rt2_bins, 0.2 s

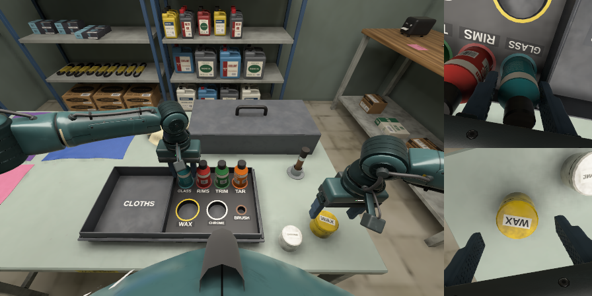R 330 -276 89, 1 0 -100, 1 100 0, 85. L 470 116 72, 1 1 -100, 1 100 1, 48. Base. Head 0 45. Camera 111 0 540, 71 0 -71, 0 -100 0

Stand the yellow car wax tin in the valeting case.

0 128 128 128 128 128 128 58 128 128 128 128 128 128 128 128 128 128 128 128
